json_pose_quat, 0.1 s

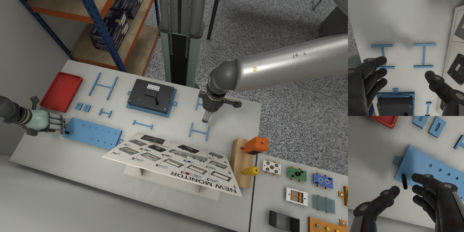R 559 -379 95, -4 8 -100, -49 86 9, 22, tips 0 -20 145, 23 19 147, 0 19 147, -23 19 146. L 330 225 130, -1 0 -100, 99 -11 -1, 69, tips 0 44 145, 23 -43 147, 0 -43 147, -23 -43 147. Base. Camera 621 170 789, -33 -11 -94, -26 96 -2
{"right": {"position": [0.559, -0.379, 0.095], "rotation": [0.010, 0.256, -0.965, -0.046], "gripper": 0.022, "thumb": [0.000, -0.020, 0.145], "index": [0.023, 0.019, 0.147], "middle": [0.000, 0.019, 0.147], "ring": [-0.023, 0.019, 0.146]}, "left": {"position": [0.330, 0.225, 0.130], "rotation": [0.004, -0.744, -0.668, 0.001], "gripper": 0.069, "thumb": [0.000, 0.044, 0.145], "index": [0.023, -0.043, 0.147], "middle": [0.000, -0.043, 0.147], "ring": [-0.023, -0.043, 0.147]}, "base": [0.000, 0.000, 0.000]}

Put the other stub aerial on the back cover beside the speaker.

{"right": {"position": [0.559, -0.379, 0.080], "middle": [0.000, 0.019, 0.146]}}
